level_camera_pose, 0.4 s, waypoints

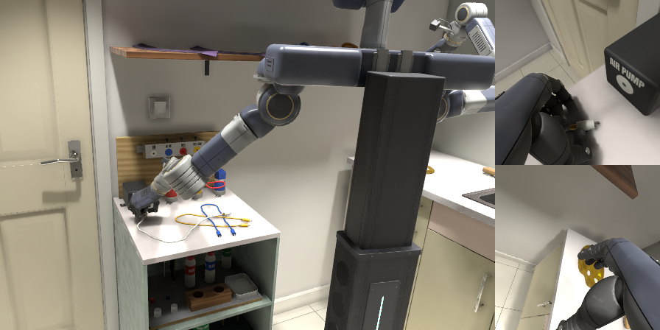R 647 101 1416, 0 100 0, -23 0 97, 96, tips 15 -12 123, 21 106 124, 4 106 125, -13 107 122, -28 104 102. L -336 624 1298, -4 94 35, 97 -5 23, 10, tips 17 -29 107, 18 -64 108, 6 -44 74, -10 -40 66, -22 -39 60. Base. Camera 640, 2 31 95, 100 -6 0
R662525604500600500477500597096t500500500i500500500m500500500r500500500l500500500 L416656574496594535597495523010t500500500i500500500m500500500r500500500l500500500 B500500500

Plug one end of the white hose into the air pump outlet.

L416658575504593536600494504010
